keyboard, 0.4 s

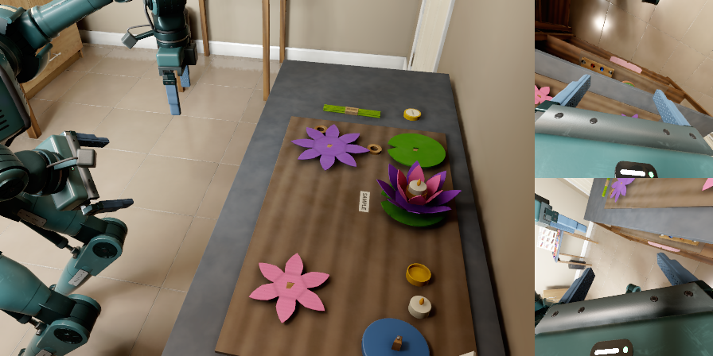R -275 501 606, 42 58 70, 41 56 -72, 110. L -193 496 867, 0 100 0, 3 0 100, 110. Base. Camera 1472, 0 65 76, 100 1 0

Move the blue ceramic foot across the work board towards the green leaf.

R> d13 f31 s33 k19 e3 l2
